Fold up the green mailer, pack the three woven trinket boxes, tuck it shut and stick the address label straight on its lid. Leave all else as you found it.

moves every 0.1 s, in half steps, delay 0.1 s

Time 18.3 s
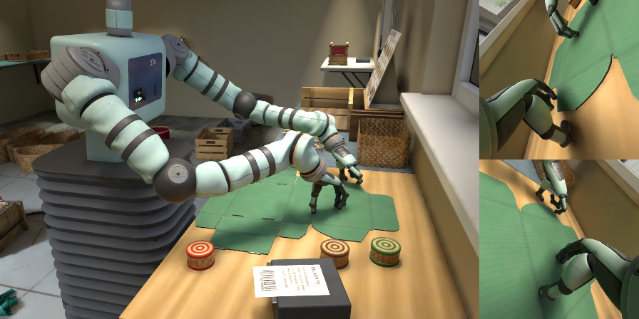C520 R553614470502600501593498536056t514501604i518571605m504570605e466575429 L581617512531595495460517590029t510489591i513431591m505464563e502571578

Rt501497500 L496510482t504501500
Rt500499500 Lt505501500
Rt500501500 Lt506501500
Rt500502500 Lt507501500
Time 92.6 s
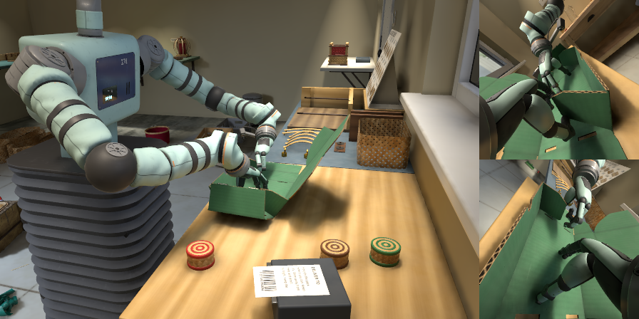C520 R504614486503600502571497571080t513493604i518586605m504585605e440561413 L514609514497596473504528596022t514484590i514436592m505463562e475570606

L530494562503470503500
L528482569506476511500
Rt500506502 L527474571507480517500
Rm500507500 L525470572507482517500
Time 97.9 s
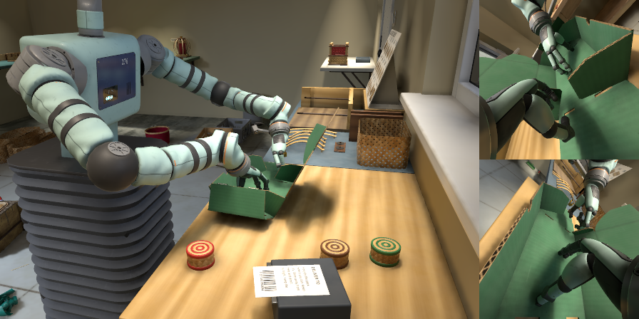C520 R505614486502600501570497571081t512491604i517584606m503588604e440561414 L528610518513598487509512599022t514485590i513437592m505463562e480565603

L522516451498530480500
L525518454497526484500
L515510474497516490500
L500498500499500498500
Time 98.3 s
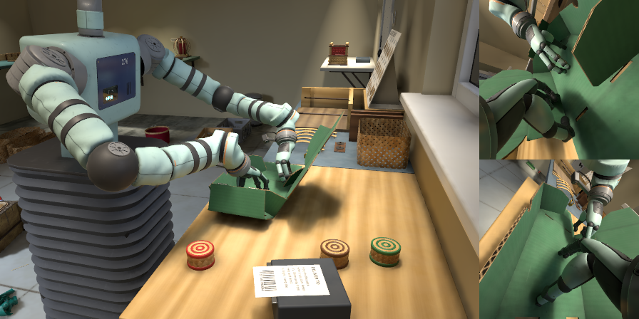C520 R505614486502600502570497571081t512491604i517584606m503588604e440561414 L533613509522596482531511595022t514485590i514436591m505463562e483567591

L486482528501484510500
L480472548497474518500
L485472559494472521500
L491476566491474519500
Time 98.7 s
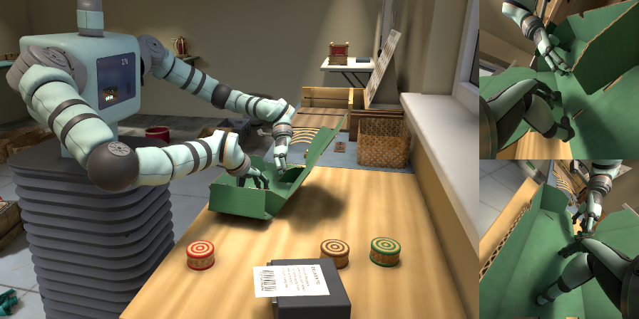C520 R505614486502600501570498571081t512491604i517584606m503588604e440561414 L530609516517597483517514597022t514485590i514436591m505463562e482566598

L494482575488482514500
L496488587485492507500
L497492591487504498500
L504494591490512488500
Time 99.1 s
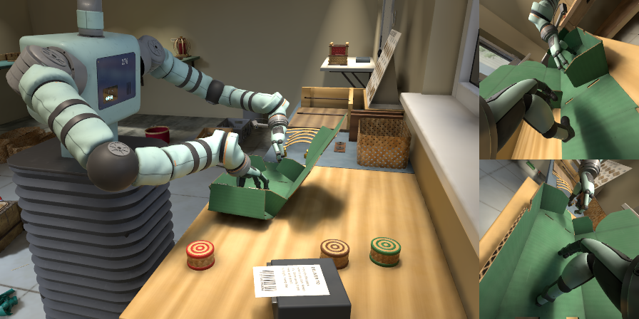C520 R505614486502600501570498571081t512491604i517584606m503588604e440561414 L528606534512596475505524597022t514485590i514436592m505463562e474565613

L519496586495516483500
L527504571499516484500
L517530541501512489500
L507544515
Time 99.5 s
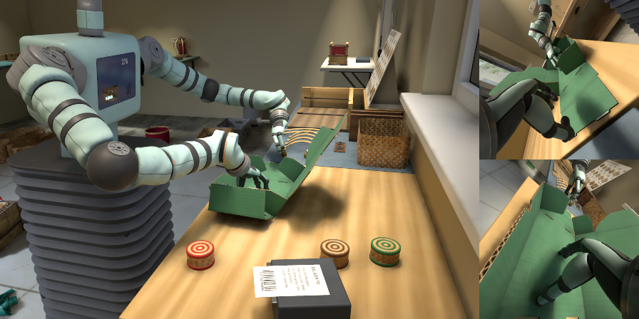C520 R505614486502600501570497571081t512491604i517584606m503588604e440561414 L532606551520593470519527594022t514485590i514436592m505463562e468565620

L503528501
hold
hold
hold
hold
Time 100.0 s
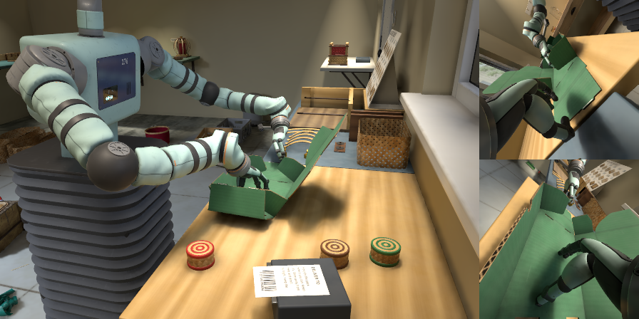C520 R505614486502600501570497571081t512491604i517584606m503588604e440561414 L533612552520593470520526594022t514485590i514436592m505463562e468567618

R497518484 L499498492
R499518471 L500498485
R500518460 L500498481
R499518458 L502498479
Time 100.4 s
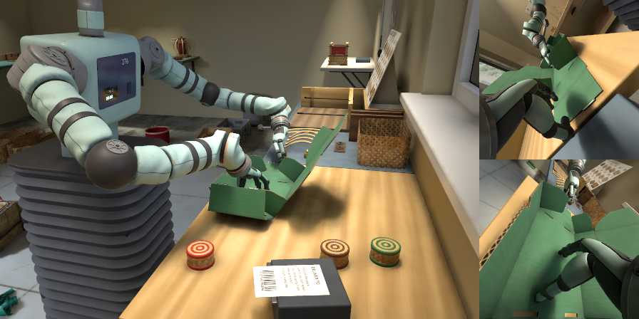C520 R505614484501600501570498571081t516493605i517585605m504589604e440560413 L533612550520593470520526594022t514485590i514436592m505463562e468568618

R499518458 L502496479
R498518461 L500496481
R498518473
hold
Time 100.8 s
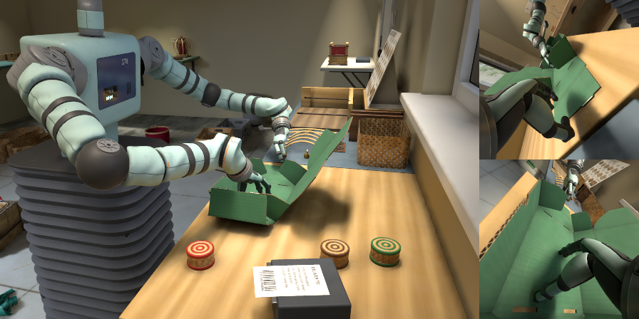C520 R505614477501600501570498571081t516493604i517585605m504590604e438558409 L533612547520593470520526594022t514485590i514436592m505463562e469568616

hold
R493518504500498500500 L498510494t499503500i499497500
R492518515500496500500 L497520490t499505501i499495500
R493518513 L496522489501498497500
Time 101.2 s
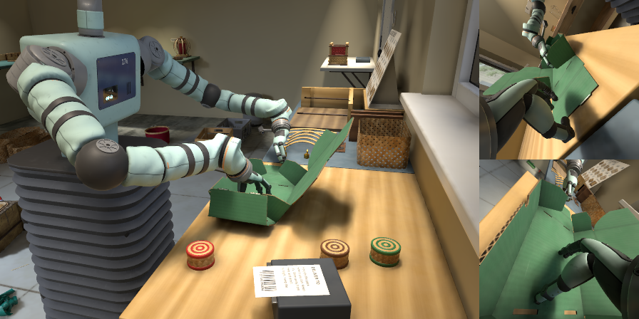C520 R505614478502600501570498571081t514491604i517585605m502588604e437558409 L533614546520593470520526594025t513486590i513435592m505463562e469569615

R494518506501498502500 L495520491t500503500
Rt500505501m502498501 L494512489
Rt501510503i501497501m503496502 L493510485t499501500
Rt501515504i501493502m503495502 L495508483t502501500
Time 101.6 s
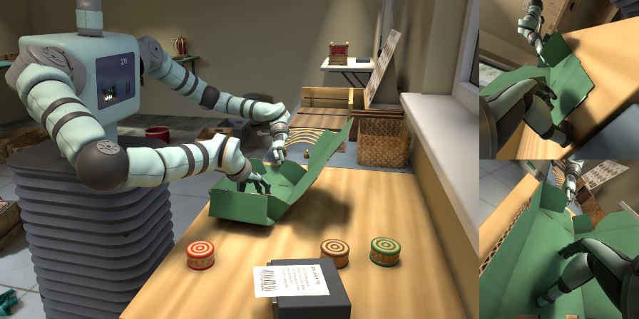C520 R505614479503600501570497572081t511490603i517584606m501587604e438559410 L532616544522593471520525595030t510490591i513431592m505463562e468571614

Rt502514503i501495501 L494508481t503501500
Lt505501500
Ri500496500 L498508494
Lt506500500
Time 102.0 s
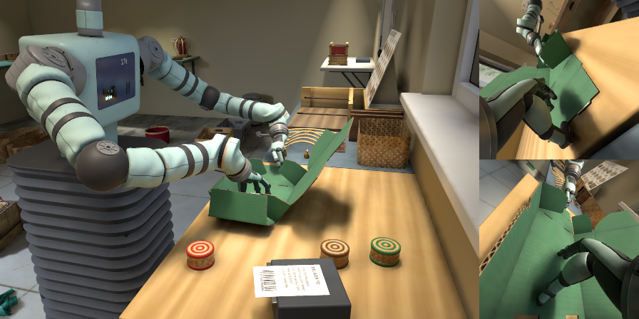C520 R505614479503600502570496572079t512492603i517581607m501586604e438559410 L531616542522593472520524595030t510490591i513431592m505463562e469571613

Lt506500500
Lt507500500
L499504496
L496500495t507500500
Rt502510503i501501500m502498501 L496498495t507500500
